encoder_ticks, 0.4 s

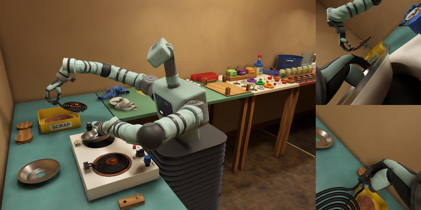R joints 101 71 -63 88 105 -92 69, 639 -263 215, 0 0 -100, 100 0 0, 13, tips 13 27 104, 21 53 105, 6 53 105. L joints 98 51 -88 115 29 -24 78, 493 -75 77, 21 -45 -87, -36 79 -50, 47, tips 13 -16 104, 20 -75 105, 6 -76 104. Torso joints 168. Base. Camera 689 1008 663, -42 -83 -37, -89 45 1
3202,2860,1327,3048,3240,1006,2830,13,13,27,104,21,53,105,6,53,105,3166,2628,1049,3362,2374,1778,2934,47,13,-16,104,20,-75,105,6,-76,104,168,0,0,2048

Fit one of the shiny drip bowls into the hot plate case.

3203,2857,1326,3044,3245,1002,2828,0,17,57,90,19,43,102,5,44,101,3131,2616,1054,3353,2342,1777,2934,45,13,-15,104,20,-77,105,6,-77,104,169,0,0,2048
